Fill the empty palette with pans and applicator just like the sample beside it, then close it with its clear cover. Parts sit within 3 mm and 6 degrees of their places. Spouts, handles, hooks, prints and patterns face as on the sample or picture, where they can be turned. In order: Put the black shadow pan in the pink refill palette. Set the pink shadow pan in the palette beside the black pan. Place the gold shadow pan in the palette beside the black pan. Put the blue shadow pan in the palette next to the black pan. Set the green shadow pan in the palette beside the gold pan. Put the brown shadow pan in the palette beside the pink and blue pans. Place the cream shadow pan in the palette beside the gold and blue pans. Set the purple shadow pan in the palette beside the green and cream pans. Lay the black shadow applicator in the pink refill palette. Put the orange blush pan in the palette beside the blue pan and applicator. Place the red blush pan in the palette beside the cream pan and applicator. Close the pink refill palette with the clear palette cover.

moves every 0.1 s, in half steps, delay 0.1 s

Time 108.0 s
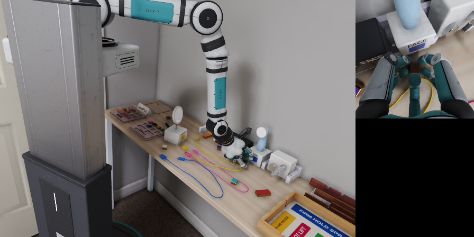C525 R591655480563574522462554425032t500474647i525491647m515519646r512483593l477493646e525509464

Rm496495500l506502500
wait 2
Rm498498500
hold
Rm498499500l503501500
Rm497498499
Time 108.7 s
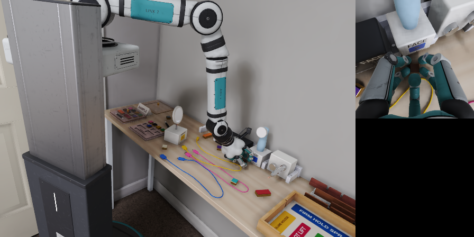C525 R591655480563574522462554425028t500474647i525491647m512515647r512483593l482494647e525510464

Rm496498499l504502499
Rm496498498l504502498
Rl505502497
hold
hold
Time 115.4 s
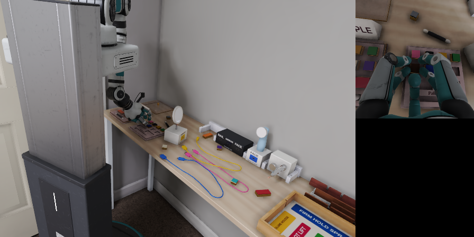C525 R469652555553574541501549413028t500474647i525491647m511516647r512483593l484494647e436506547

hold
Rt500490500i508498500m502503500l493498500
Rm503505500
Ri508498500m504506500
Ri505498500m503503500l495498500
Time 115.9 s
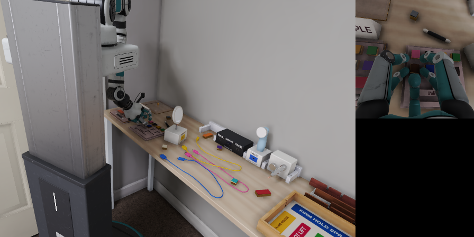C525 R469652555553574542501549413035t500465647i531490647m512518647r512483593l479492646e436506547

Ri503499500m502502501l499499500
Rm500501502
Rm496497501l501501500
Rm494496500l501501500
Rm494496500
Rm499499500
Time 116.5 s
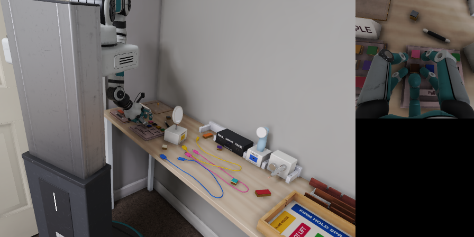C525 R469652555553574541501549413035t500464647i535489647m511517647r512483593l477492646e436506547

Rm503502500
Rm506504500
R500496500m506504500
R500490498m503502500
R503482496m500501499
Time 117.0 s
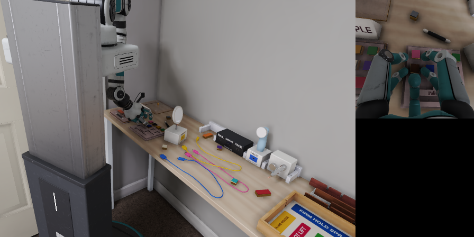C525 R469652556553574541501549413038t500464647i535489647m514518647r512483593l477492646e436506547

R505474497m498499499
R509466495500498502500
R518450486497492504500
R529436480495488507500
R534436476495488507500
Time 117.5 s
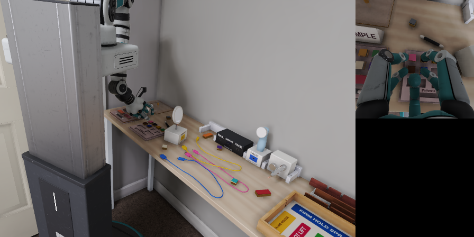C525 R472643554550576542503547412037t500464647i535489647m513518646r512483593l477492646e440497546

R532444472495486507500
R528454470493484507500
R527462467493484507500
R521470465495484507500
R518476460495482507500
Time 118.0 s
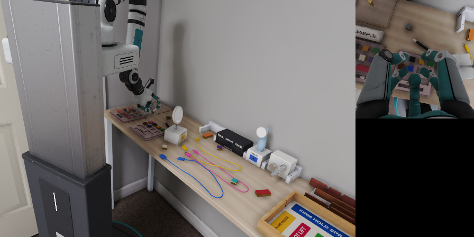C525 R479630546539581544512542410037t500464647i535489647m513518646r512483593l477492646e459480538

R514484458493482507500
R512492455493482507500
R509498453495482505500
R506500454495480505500
R505504452493480507500
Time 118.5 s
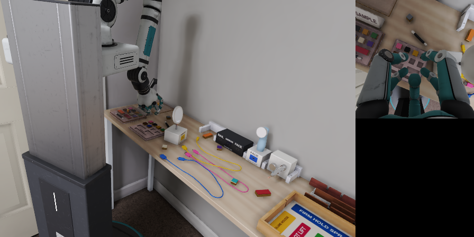C525 R482627535526586545525539411037t500464647i535489647m513518646r512483593l477492646e476475528

R505504450491482507500
R505502448491484505500
R503500446491484505500
R505498446491484505500
R507498447491484505500
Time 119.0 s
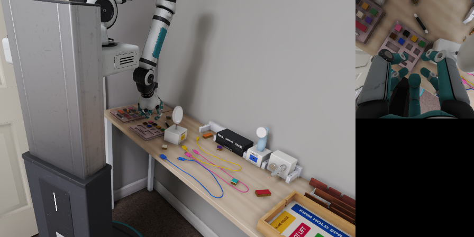C525 R483628522514590541538533414037t500464647i535489647m513518646r512483593l477492646e492474517

R509498447491486505500
R511502449491486505500
R516506454494488503500
R522510459496490501500
R528516461498490502500
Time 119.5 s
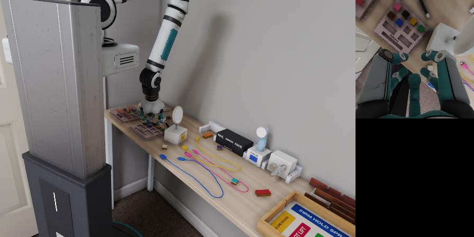C525 R486629509506593536548529417037t500464647i535489647m513518646r512483593l477492646e504473501

R533522464500492502500
R543532470504494501500
R548540476506496501500
R545548484506498501500
R536552489504500499500
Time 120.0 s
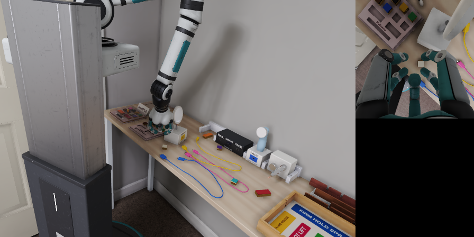C525 R497638501503592539552531421037t500464647i535489647m513518646r512483593l477492646e515480485

R521542495504500499500
R508528497
R502514498
hold
R498500500
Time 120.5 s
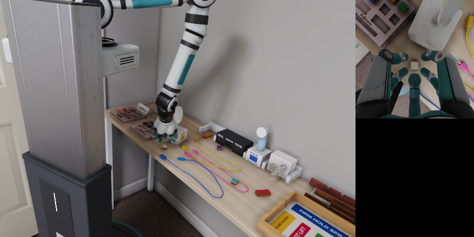C525 R501647500503591541553533422037t500464647i535489647m513518646r512483593l477492646e520490479

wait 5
R496498499
hold
hold
R498500500
hold
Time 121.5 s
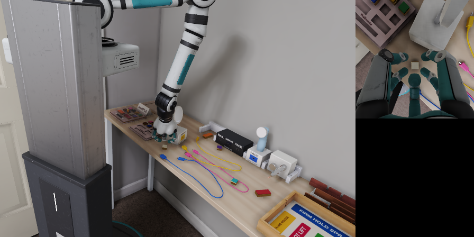C525 R501647500503591541553533422037t500464647i535489647m513518646r512483593l477492646e520490480

R500500500
R500510502
R499520504500498500500
R499528504
R500530502
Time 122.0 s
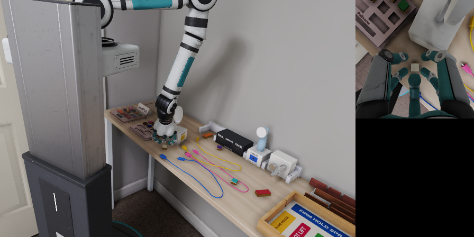C525 R501650501503591541553533422037t500464647i535489647m513518646r512483593l477492646e520493481

R500524502
R500514500
R498506500
R498502498
hold
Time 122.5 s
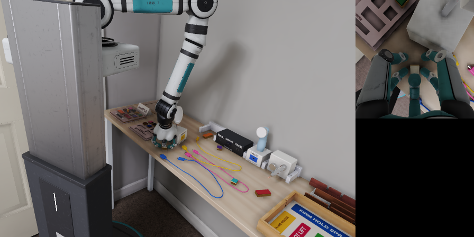C525 R501655501503591541553533422037t500464647i535489647m513518646r512483593l477492646e521498482

hold
Rm498497500l505502500
hold
Rl505502500
hold
hold
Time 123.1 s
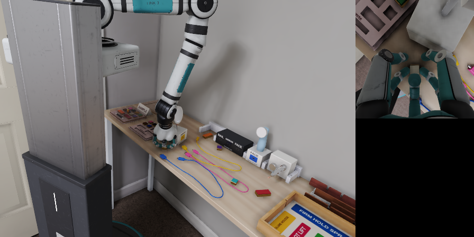C525 R501655501503591541553533422035t500464647i535489647m511516647r512483593l482494647e521498481

Rm499498500l502502500
Rm498498500l503502499
Rm497497500l503503499
Rl503503498
Rm496497499
Rm496497497l503503497
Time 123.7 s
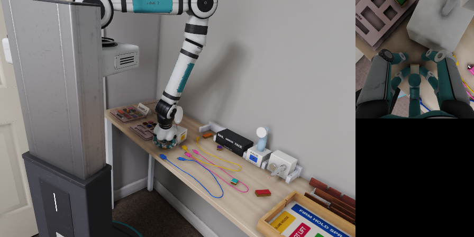C525 R501655501503591541553533422034t500464647i535489647m511515648r512483593l482494647e521498481

Rm496498497l504503497
R498498500
R492492501500502500500
R479486503500506500500
R460482509500512500500
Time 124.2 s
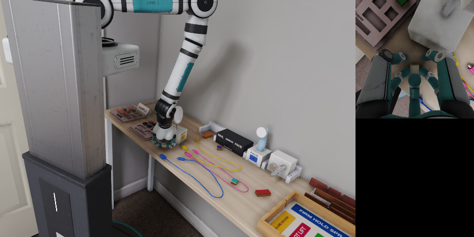C525 R500654501503591541552533421034t500464647i535489647m511515647r512483593l482495646e521498482

R444482512500516500500
R441484516500518500500
R443488516500520500500
R451490518502520500500
R459492517502516500500
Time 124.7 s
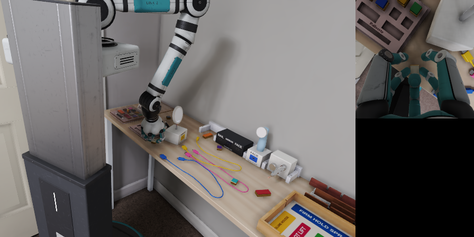C525 R486650505509591539539533414034t500464647i535489647m511515647r512483593l482495646e515498496

R467492518500514502500
R471494518500516502500
R475494519502516500500
R479494519502514500500
R481496522500514500500
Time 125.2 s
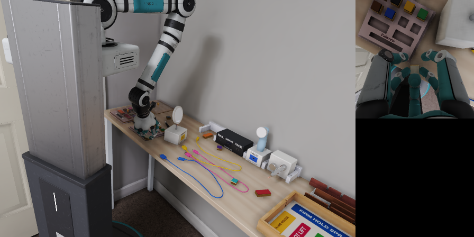C525 R479648511514591538526534410034t500464647i535489647m511515647r512483593l482495646e505500513

R483496524500514500500
R484496526500516500500
R490496529500518500500
R495496536500518500500
R498496542502520500500
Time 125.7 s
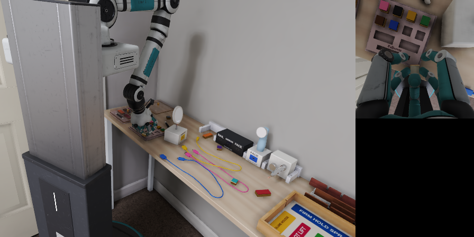C525 R475648518519591536512534407034t500464647i535489647m511515647r512483593l482495646e489498528

R508498558502526500500
R518500571500530502500
R526502576502530502500
R531506569502526500500
R529508550500520500500
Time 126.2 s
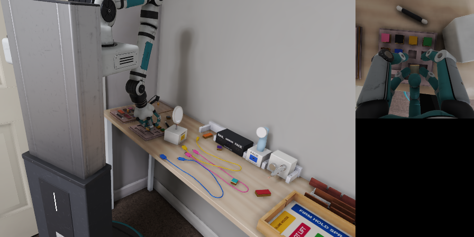C525 R479648536527591531488535407034t500464647i535489647m511515647r512483593l482495646e473492537

R520510529500512500500
R511508512
R504504503
hold
hold
hold
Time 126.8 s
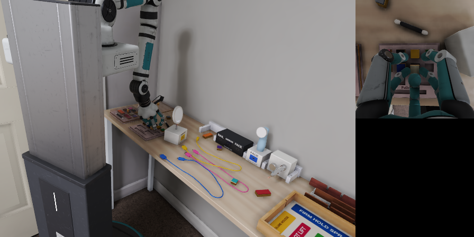C525 R483650542529591529481535408034t500464647i535489647m511515647r512483593l482495646e471493538

hold
R503500496
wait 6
R502500498500502500500
R502502498498502500500
R500506500498502498500
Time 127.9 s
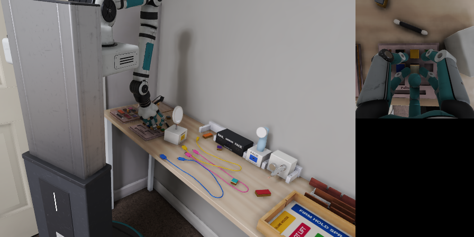C525 R483651542529591529481535408034t500464647i535489647m511515647r512483593l482495646e471493537

R500506500498500498500
R502504500498500498500
R502504498
hold
hold
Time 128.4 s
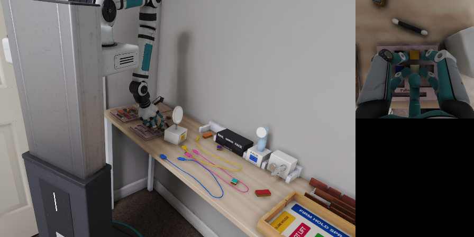C525 R484652542531591527481534408034t500464647i535489647m510515647r512483593l482495646e470495538

hold
Rm504506500l496499500
Rl495498500
Rl493498500
Rm503504500l496499500
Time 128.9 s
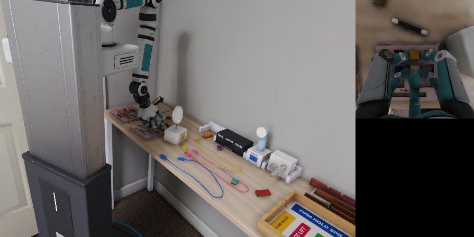C525 R484653542531591527481534408037t500464647i535489647m513519646r512483593l480494646e470495538

Rm501501500l497499501
R500500498l499500502
Rm499499500l504501501
Rl506503500
Rl506503500
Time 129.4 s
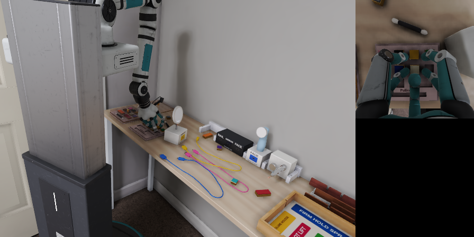C525 R484653542531591527481534408039t500464647i535489647m514521647r512483593l481494646e470495538

Rl502501500
Rl498499500
Rl495498500
Rl493497500
R500490498m501500500l497499500
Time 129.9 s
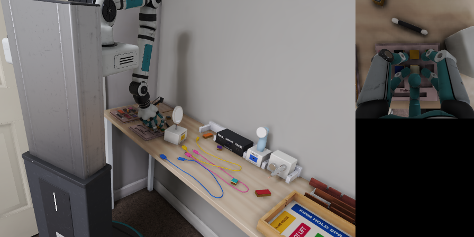C525 R484653542531591527481534408039t500464647i535489647m514521646r512483593l481494646e470495538

R502480498l498499501
R504474503l501500501
R511468510500498500500
R523450523500494498500m501501500l502501500
R539432540500492498500
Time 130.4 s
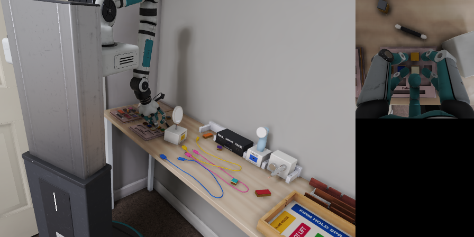C525 R485646544531591527482534408039t500464647i535489647m515521647r512483593l479493647e470489537

R552424550502490498500l501500500
R560426551503486496500
R568432546503484494500
R575438541503484494500
R583446530505482495500
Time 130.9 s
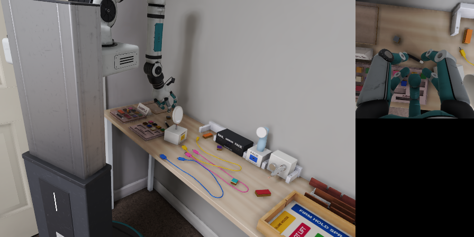C525 R500628557531590532494536407040t500464647i535489647m516521647r512483593l480494647e475472527

R588454518507480495500
R590464506507482495500
R587474496505482495500
R581482485505482495500
R576488474507482495500
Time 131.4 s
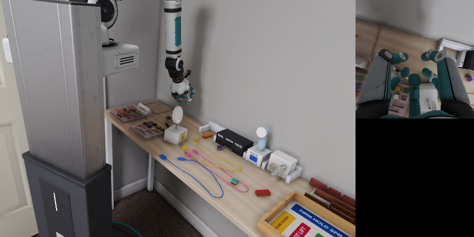C525 R524618560528586541512540409040t500464647i535489647m516521647r512483593l480494647e486465515

R567494465507482495500
R564496460507482495500
R559500454505482497500
R556502447505482497500
R552506443505482497500
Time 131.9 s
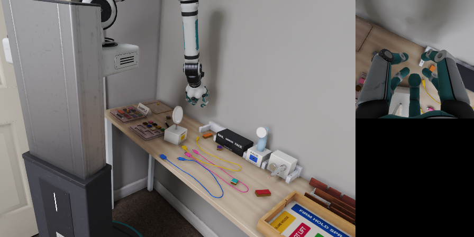C525 R542617550524583550529543415040t500464647i535489647m516521647r512483593l480494647e499467503

R549510440505484497500
R545514436505484497500
R543520433505484497500
R542528429505484497500
R540536427506484497500
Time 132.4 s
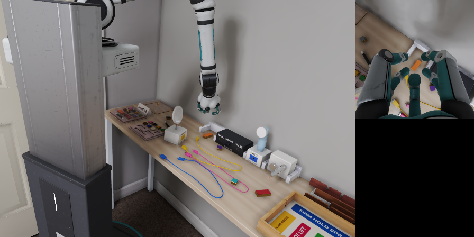C525 R554621534518580557543546422040t500464647i535489647m516521647r512483593l480494647e511473488

R537542424506484499500
R535550422506486499500
R533556424506486497500
R530562427506488497500
R524558443506490499500
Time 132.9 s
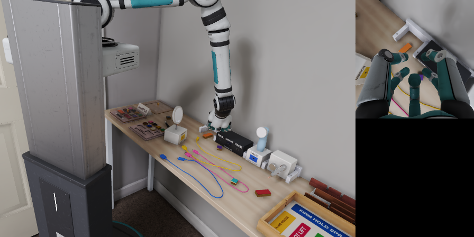C525 R564635514511576564554550432040t500464647i535489647m516521647r512483593l480494647e521489471

R513552461504494499500
R507538479
R501526490500500498500
R501514496
R498506498500500500500
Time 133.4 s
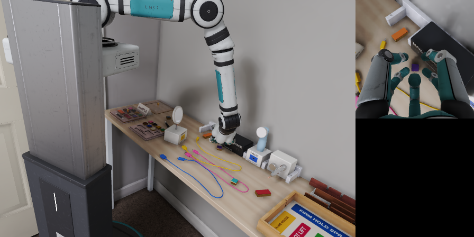C525 R568646506509574567557551436040t500464647i535489647m516521647r512483593l480494647e525504462

hold
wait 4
R496498501
hold
R496496501
hold
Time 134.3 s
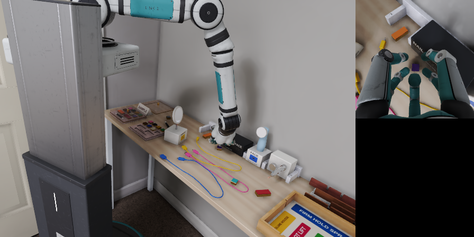C525 R567647506508574566557551436040t500464647i535489647m516521647r512483593l480494647e525505463

R498498500
Rt500510500i492503500m501502500
hold
Ri491503500
hold
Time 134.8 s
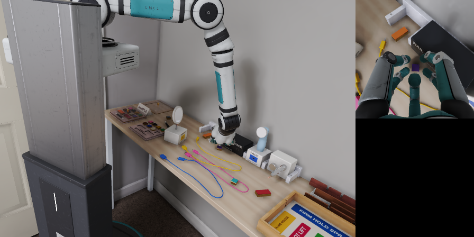C525 R567647506509574566557551436035t500472647i529491647m516523647r512483593l480494647e525505463

hold
hold
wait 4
R497508504
R497520506
R497528506
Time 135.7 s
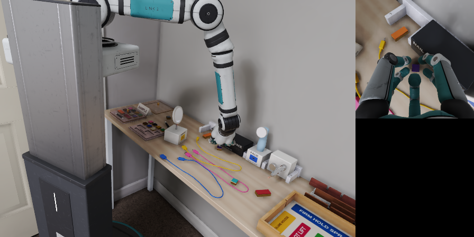C525 R567648507508574566557551436035t500474647i525492647m517523647r512483593l480494647e525506463

R499528506
R497522504
R498514500
R498506500
hold
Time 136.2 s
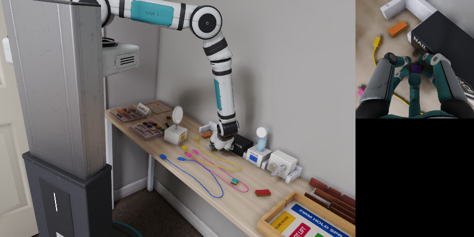C525 R568654508508574566557551436035t500474647i525492647m517523647r512483593l480494647e525513464

hold
hold
Rm497495500l506502500
hold
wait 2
Rm499499500
